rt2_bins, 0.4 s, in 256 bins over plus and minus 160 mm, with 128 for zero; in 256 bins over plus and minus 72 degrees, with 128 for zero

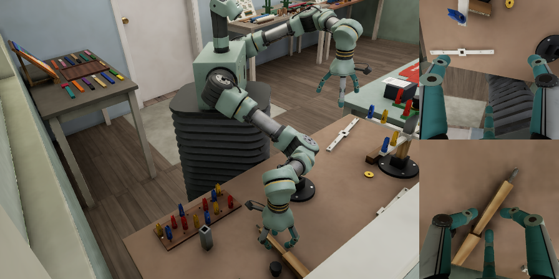R 284 -591 32, 0 0 -100, 73 69 0, 47, tips 0 -32 147, 27 15 146, -27 16 146. L 491 -45 269, 0 0 -100, 0 -100 0, 142, tips 0 82 147, 71 -41 147, -71 -41 147. Base. Camera 299 -1211 829, -25 80 -55, 97 23 -10

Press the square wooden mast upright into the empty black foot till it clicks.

0 128 128 122 128 128 128 169 128 128 128 128 128 128 128 128 128 128 128 128 128 128 128 0 128 128 128 128 128 128 128 128 128 128 128 128
